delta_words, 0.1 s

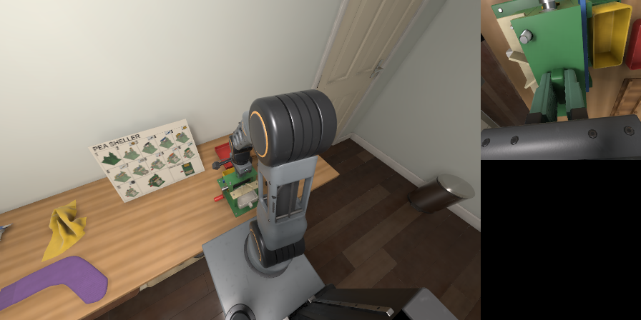R 0 590 403, 0 100 0, -47 0 88, 13. Base. Camera 756, 0 78 63, 100 0 0

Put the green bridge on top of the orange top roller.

R down 2 open 13 B500500500
